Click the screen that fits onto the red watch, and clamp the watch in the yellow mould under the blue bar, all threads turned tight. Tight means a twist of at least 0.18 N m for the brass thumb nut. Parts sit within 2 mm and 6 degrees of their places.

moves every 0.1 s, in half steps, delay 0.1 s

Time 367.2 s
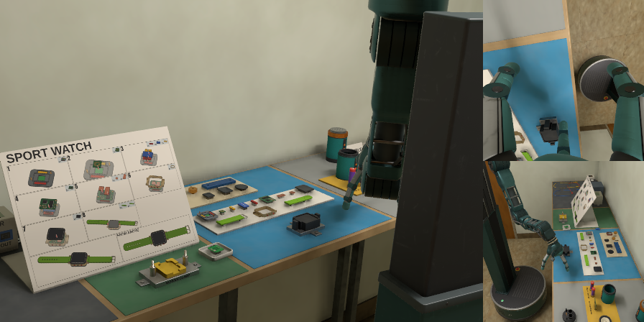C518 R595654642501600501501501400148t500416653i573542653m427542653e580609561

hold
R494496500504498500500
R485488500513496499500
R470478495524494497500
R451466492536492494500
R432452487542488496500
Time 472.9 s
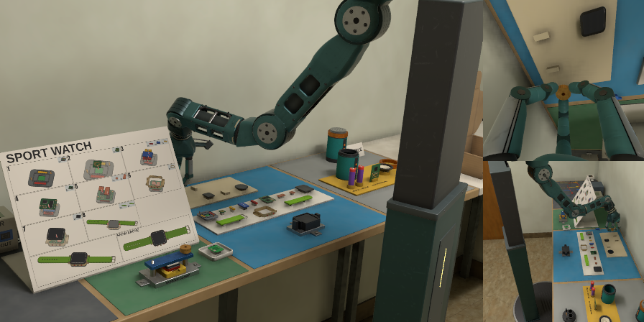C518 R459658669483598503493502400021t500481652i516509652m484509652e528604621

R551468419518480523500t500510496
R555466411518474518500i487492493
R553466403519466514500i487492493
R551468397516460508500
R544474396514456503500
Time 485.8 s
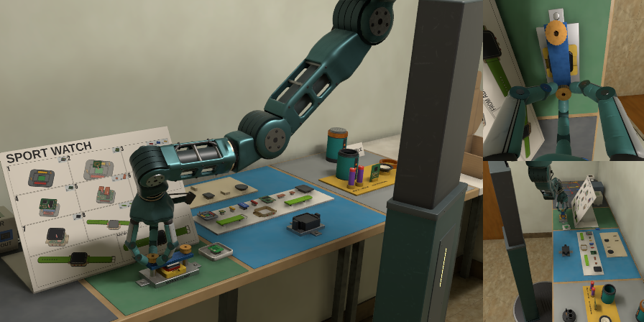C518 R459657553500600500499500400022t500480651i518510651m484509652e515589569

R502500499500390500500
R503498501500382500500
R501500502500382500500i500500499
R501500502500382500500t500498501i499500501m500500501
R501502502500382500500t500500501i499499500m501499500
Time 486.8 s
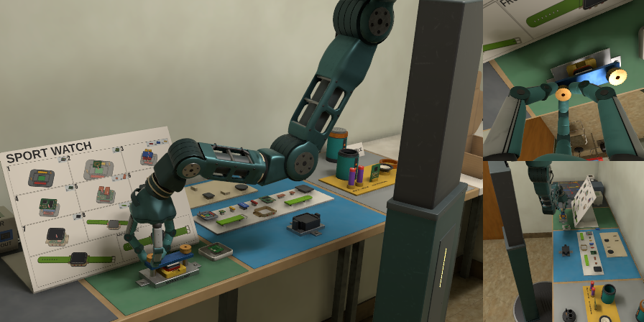C518 R459657553500600500596500472021t500481652i516509651m485509652e533606581

R500498500502618499500
R500498500501620502500t500506497i492496496m509495495
R500498500501618502500t500502499i497498499m503498499
R500498500500600500500t500499500i501500500m499500500
R500498500502518499500t500499500i501501500m499501500
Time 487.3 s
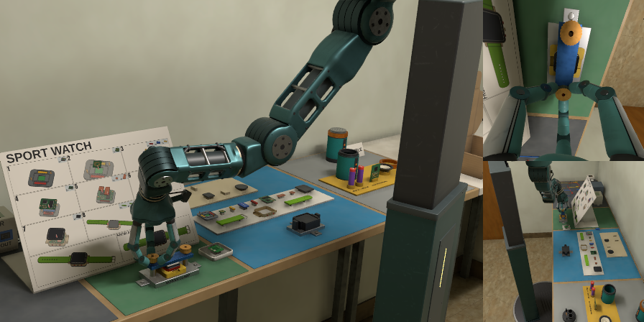C518 R459657553499600500516500401021t500480651i517510651m484509652e518593570

R500500500499430498500t500499500m499501500
R502500499499390498500
R501498502500382500500
R501500502500382500500
R501500502500382500500t500501501i500500501m501500501
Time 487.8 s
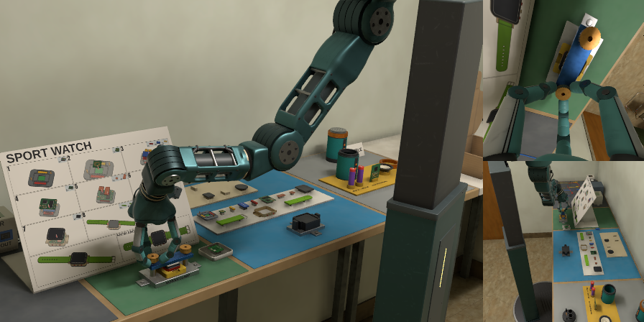C518 R459657553501600500562500421025t500478652i518510651m483510652e525600574

R501500502498382501500t500501500i499500500m502499499
R499500503499398503500t500505498i493496497m508496496
R499500503501482502500t500510496i488493494m513493493
R501500502500570500500t500510496i487492494m513492493
R500500500500610500500
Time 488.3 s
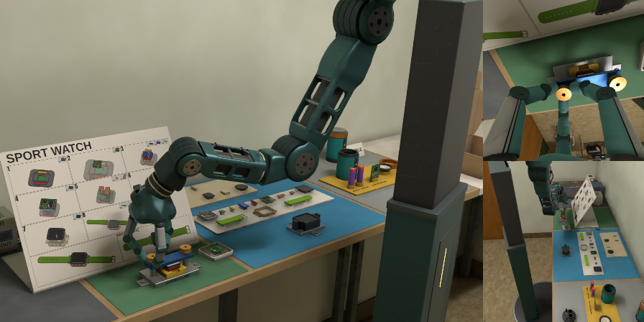C518 R459657553500600500600500490021t500481651i517510651m484509651e534607583

R500500500500618500500t500507497i490494496m511493495
R500500500502620499500t500508497i488493495m513493494
R500500500502620499500t500506498i491495496m510494496
R500500500500618500500t500502499i497498498m503498498
R500500500500600500500t500500499i501500500m500500499
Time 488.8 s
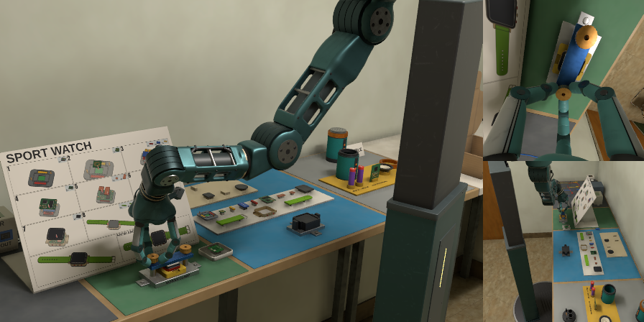C518 R459657553500600500537500407021t500481652i517510652m485509652e521596572

R500500500502518499500t500499500i501501500m499501500
R500500500500430500500t500499500i501501500m499501500
R502498499500390500500
R503498501500382500500
R501500502500382500500
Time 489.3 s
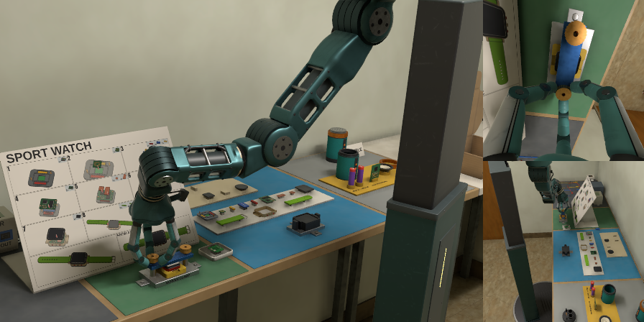C518 R459657553501600500553500415025t500479652i519511652m483510652e525600574

R501500502500382500500t500499501i499499501m501500501
R500500500500382500500t500501500i498499500m502499500
R499500503498390501500t500506498i493496497m507496497
R499500503499432503500t500511496i488493494m512493494
R499500503501476502500t500510496i487492493m513493493
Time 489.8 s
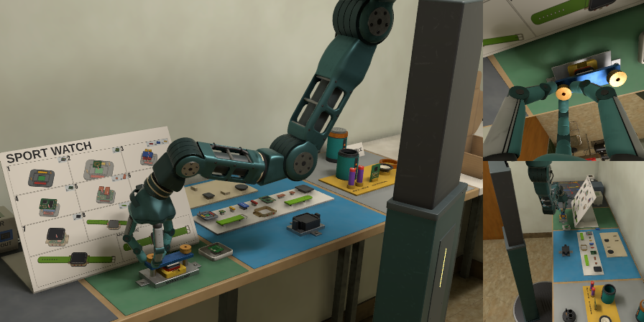C518 R459657553501600500600499497023t500480652i518510652m484509652e534607583

hold
hold
R500500500500550500500
R500500500500600500500
R500500500500618500500
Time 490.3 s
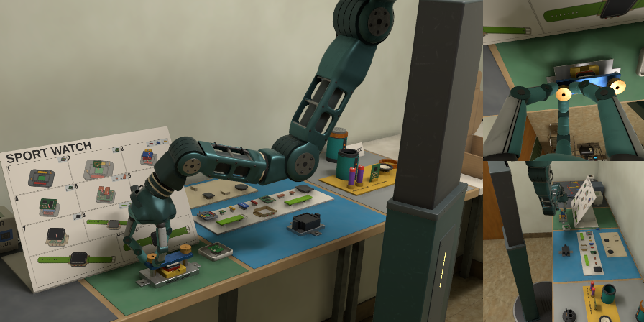C518 R459657553500600501600500493020t500481651i517510651m485509652e534607583

R500500500500618500500
R500500500501618502500
R500500500501618502500t500506497i491495496m510495495
R500500500500618500500t500502499i497498499m503498499
R500498500500600500500t500499500i501500500m499500500
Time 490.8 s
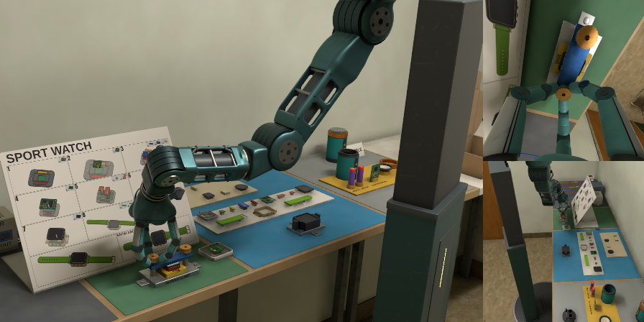C518 R459657553499600500537500407020t500481651i517510651m485509651e522596572

R500498500502518499500t500499500i501501500m499501500
R500500500499430498500t500499500i501501500m499501500
R502500499499390498500t500499500
R503498501500382500500
R501500502500382500500
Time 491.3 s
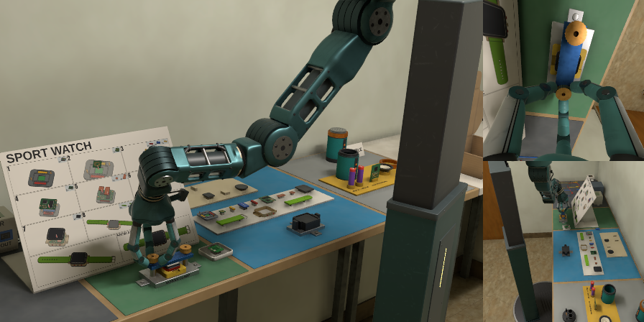C518 R459657553501600500543500410025t500479652i519511652m483510652e522597572

R501502502500382500500t500501501i499499501m501500501
R500502500500382500500t500501500i498499499m502499499
R499500503499398503500t500506498i492495497m508495497
R499498503499482503500t500511495i487492493m513492493
R501498502500570500500i486492493m513492493
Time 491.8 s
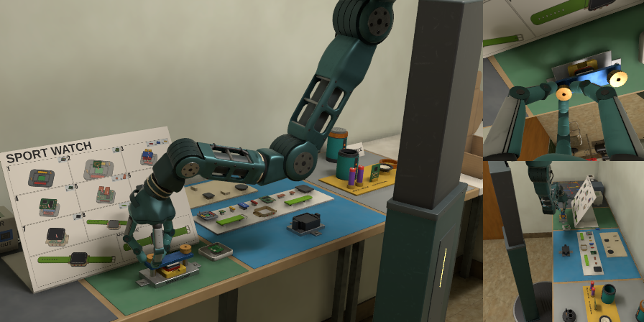C518 R459657553500600500600500495023t500480652i518510652m484509652e534607583

R500500500500610500500
R500500500500620500500i488493494
R500498500502620499500
R500498500502618499500t500507497i491495495m509495495
R500498500501618502500t500502499i497498499m503498499
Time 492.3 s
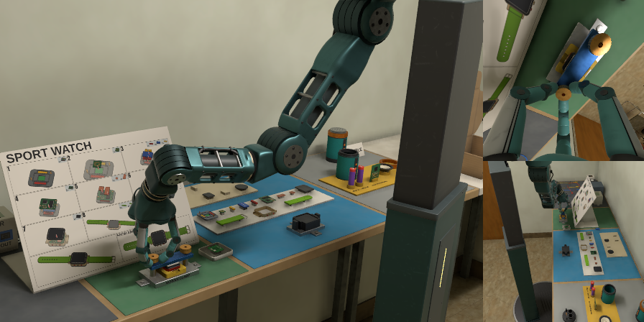C518 R459657553500600500557500418021t500481651i517510652m485509651e525599574

R500498500501600502500t500499500i501500500m499500500
R500498500502518499500t500499500
R500498500499430498500t500499500i501501500m499501500
R503500501499390498500
R503500501500382500500
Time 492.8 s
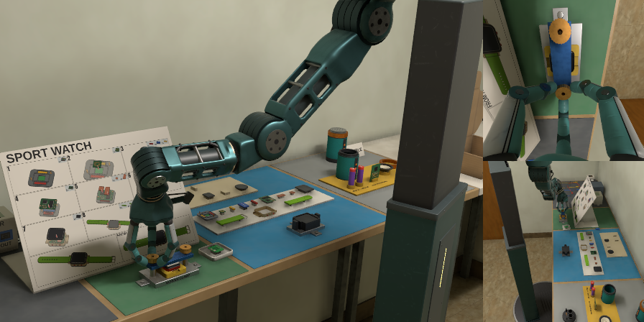C518 R459657553501600500522500403024t500478652i519511652m484509652e518593571

R501500502500382500500
R501500502500382500500t500501501i498499501m501500501
R501500502498382501500t500501499i497499499m502499499
R499500503499400503500t500506497i492495496m508495496
R499500503501482502500t500511496i487492493m513492493
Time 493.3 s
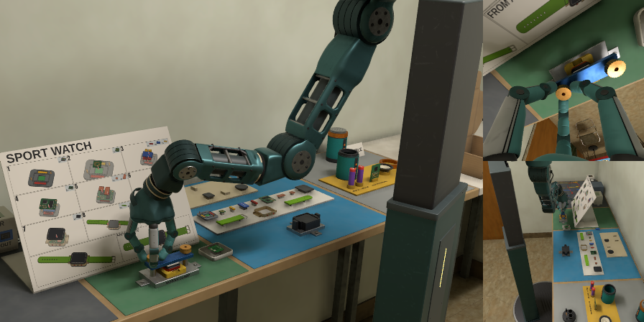C518 R459657553501600500598499478024t500479652i518510653m483510652e533606582

R500500500500570500500i487492493
R500500500500610500500i488493494m513492494
R500498500500618500500t500509496
R500498500500618500500
R500500500502618499500t500507497i491495496m509495495
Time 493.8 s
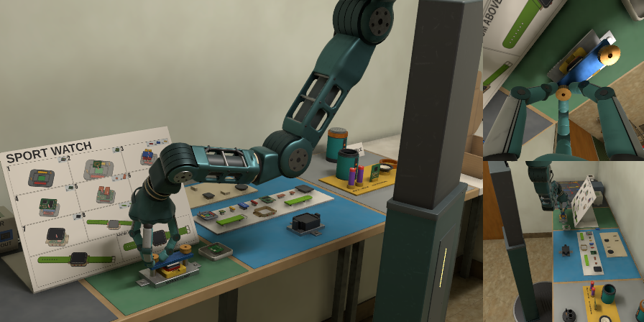C518 R459657553500600500574500433020t500481652i516509651m485509652e528602577

R500500500502620499500t500502499i497498498m503498498
R500498500502602499500t500499500i501500500m499500500
R500498500500518500500t500499500
R500500500500430500500t500498500i501501500m499501500
R502500499500390500500
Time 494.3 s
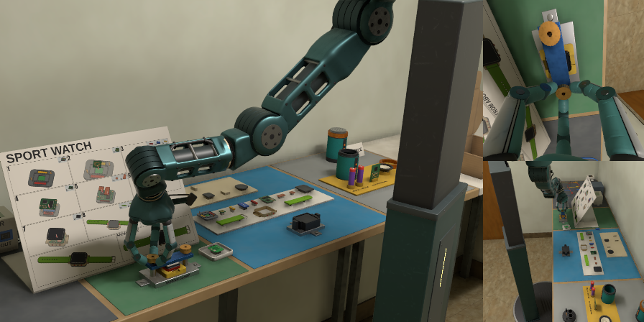C518 R459657553500600500503500400023t500479652i518510652m484509652e515590570

R503498501500382500500
R501500502500382500500
R499500503500382500500t500499501i499499501m501500501
R499500503500382500500t500501499i498499499m502499499
R501500502500390500500t500506498i493496497m508496497
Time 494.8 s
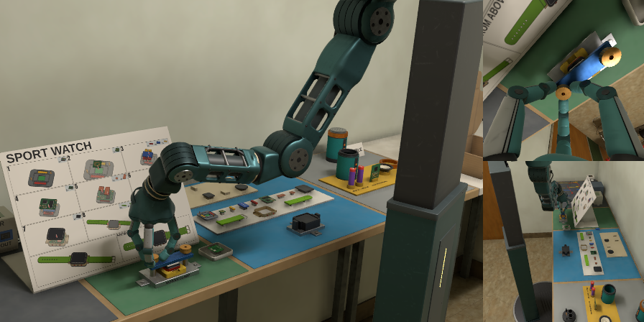C518 R459657553501600500590499456026t500478652i518511652m483510652e531605579

R499500503499432503500t500510496i488493494m512493494
Rt500509497i488493494m512493494
hold
R498498501500500500500
hold
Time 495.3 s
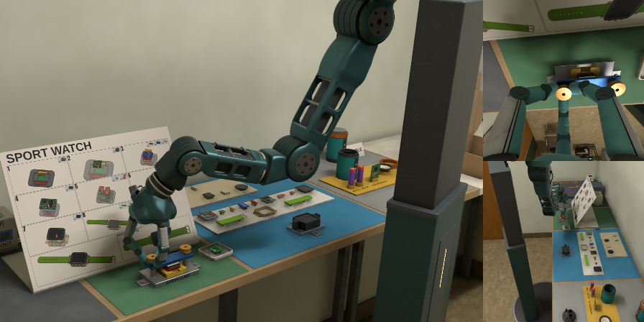C518 R459657553500600500600500508020t500481651i517510651m485509651e535608585

hold
R498500501502550499500
R500500500502600499500
R498500501500618500500
R498500501500618500500
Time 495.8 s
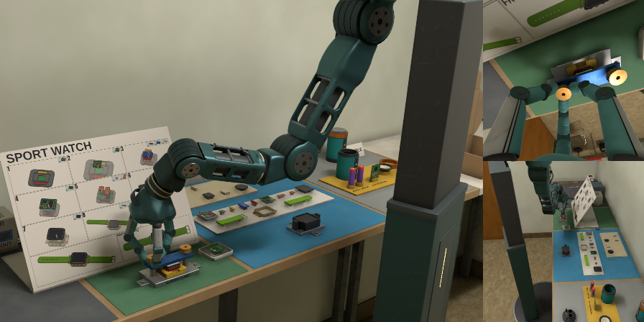C518 R459657553500600500596500472020t500481651i516509651m485509651e533606581

R500500500502618499500
R500500500502618499500t500505498i491495496m509495496
R500500500500618500500t500502499i497498499m503498499
R500500500500602500500t500499500i501500500m499500500
R500500500502520499500t500499500i501501500m499501500
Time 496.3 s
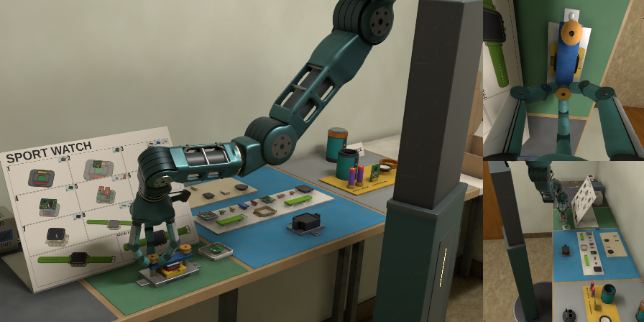C518 R459657553500600500516500401021t500480652i517510651m485509652e518593570

R500500500500430500500t500499500i501501500m499501500
R502500499500390500500
R503498501500382500500
R501498502500380500500
R501500502500382500500t500499501i499499501m500500501
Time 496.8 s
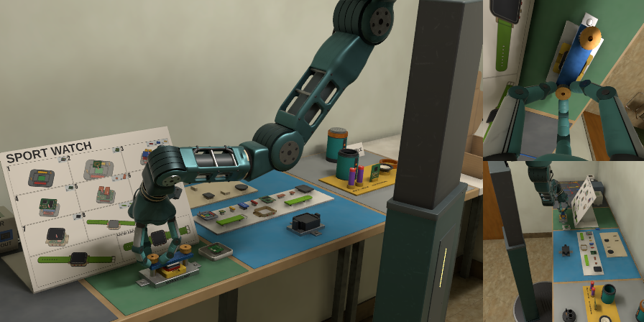C518 R459657553501600500562500422025t500478652i519511652m483510652e525600574

R501502502500382500500t500501499i498499499m502499499
R499500503500398500500t500506498i492496497m508495497
R499500503499482503500t500510496i487493494m513493494
R501500502501570502500t500509497i487493494m513493494
R500500500500610500500m513493493
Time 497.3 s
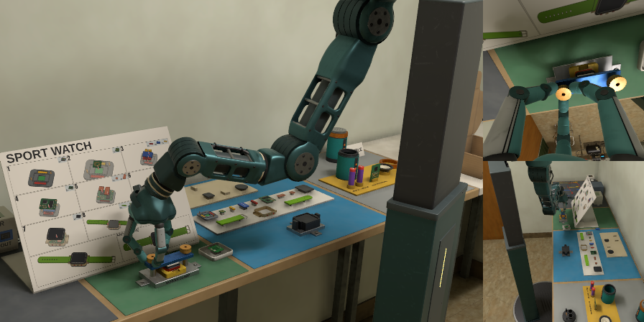C518 R459657553500600500600500490021t500481651i517510651m484509652e534607583

R498500501500620500500i489494494
R498500501500620500500
R500500500500618500500t500506497i491495496m509495495
R500498500502618499500t500502499i497498499m503498499
R500498500502600499500t500499500i501500500m499500500
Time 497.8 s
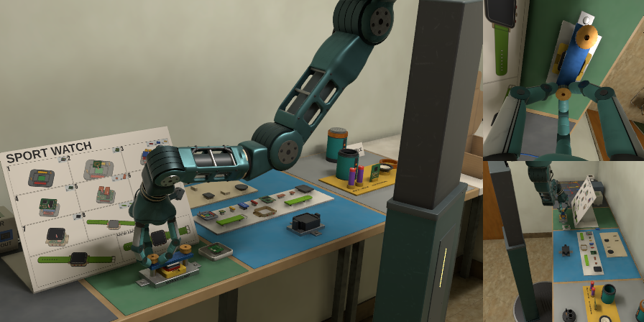C518 R459657553500600499537500407020t500481651i516509651m485509652e522596572

R500500500500518500500t500499500
R500500500500430500500t500498500i501501500m499501500
R502498499500390500500
R503498501500382500500
R501500502500382500500
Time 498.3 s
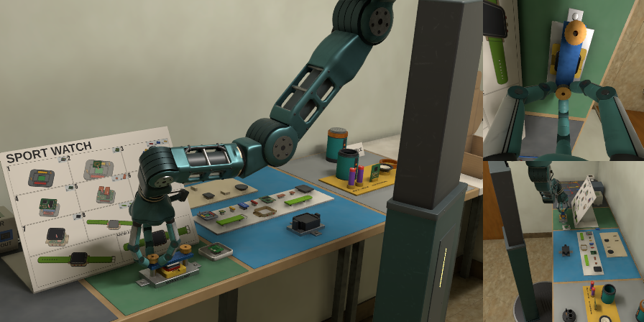C518 R459657553500600500543500410025t500478652i518511652m483510652e522597572

R499502503500382500500t500501501i499499501m501500501
R499502503500382500500t500503501i498499500m501500500
R501500502501398502500t500500501m502499499
R501498502501482502500t500503498i493496496m507496496
R501500502500570500500t500507496i488493494m512493494
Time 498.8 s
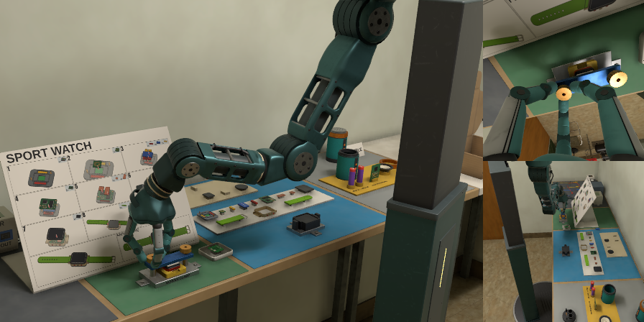C518 R459657553500600501600500495024t500479653i518511653m483510652e534607583

R497500499500610500500t500508496m512493494
R497500499500618500500t500507497
R497498499501618502500t500507497i489494495m513493494
R498498501501618502500t500506498i491495496m509495496
R498498501500620500500t500502500i497498499m503498499
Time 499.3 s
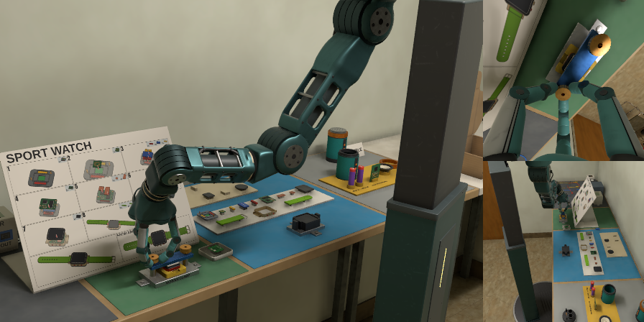C518 R459657553500600500558500418021t500480651i516509651m485509652e525600574

R498498501502602499500t500499500i501500500m499500500
R498498501502518499500i501501500m499501500
R500500500499432498500t500499499
R504500500499390498500
R503498503500382500500
